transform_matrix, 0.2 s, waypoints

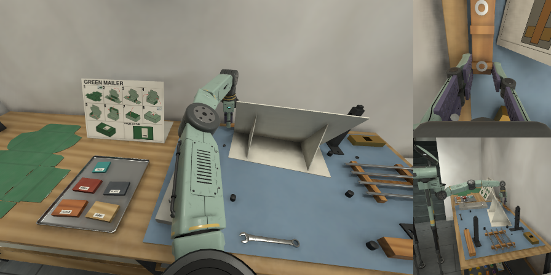R 937 -92 61, 5 -9 -100, -100 5 -5, 29. Base. Camera 240 3 556, 75 3 -66, 3 -100 0
matrix: -0.058 -0.997 0.045 0.937 -0.995 0.054 -0.087 -0.092 0.084 -0.050 -0.995 0.061; gripper: 0.029
base: 0.000 0.000 0.000

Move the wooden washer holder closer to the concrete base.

matrix: -0.058 -0.997 0.047 0.935 -0.995 0.054 -0.087 -0.084 0.085 -0.052 -0.995 0.062; gripper: 0.023
